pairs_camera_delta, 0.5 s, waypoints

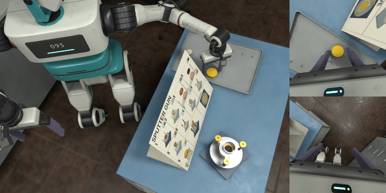R -349 129 844, 12 43 89, -99 13 6, 128. L 337 -127 1248, 12 44 89, -96 29 -2, 73. Base. Camera 1127, -12 -43 -89

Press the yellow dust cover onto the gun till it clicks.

R: position x=-1 y=+0 z=+0 | L: position x=+2 y=+5 z=+9 rotation rx=+0.0 ry=+0.1 rz=+0.0 grip=-40 | base forward=+0 left=+0 turn_left=+0.0
